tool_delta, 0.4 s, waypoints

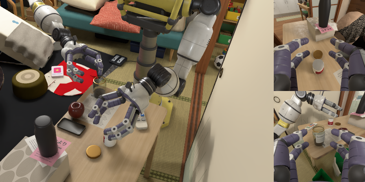R -173 879 1147, 61 20 -77, -78 0 -62, 93, tips 30 -60 234, 29 59 234, -29 59 234, -29 -59 234. L -66 843 740, -70 40 -60, -65 -1 76, 83, tips 30 55 234, 29 -54 234, -29 -55 234, -29 54 234. Camera 986, 6 65 76, 100 -9 0

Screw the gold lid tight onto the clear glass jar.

R450497507502503499499t500500500i500500500m500500500r500500500 L481492555503499499501t500500500i500500500m500499500r500500500
